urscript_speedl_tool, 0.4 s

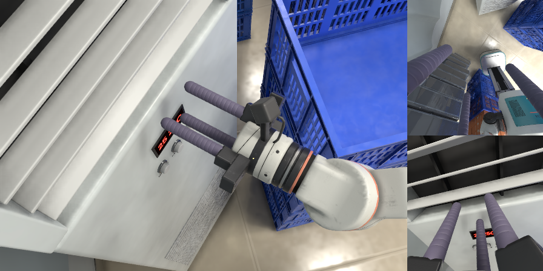R -69 490 226, -85 2 52, 42 -56 72, 54. L -77 623 -218, 0 100 0, 52 0 85, 116. Camera 2007, -8 93 36, 100 8 0

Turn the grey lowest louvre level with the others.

speedl(in_tool([0.013, 0.009, 0.124, -0.02, 0.03, 0.14]), a=5) # right
rq_move(136) # right
speedl(in_tool([0.002, 0.001, 0.001, 0.00, 0.00, 0.00]), a=5) # left
rq_move(0) # left
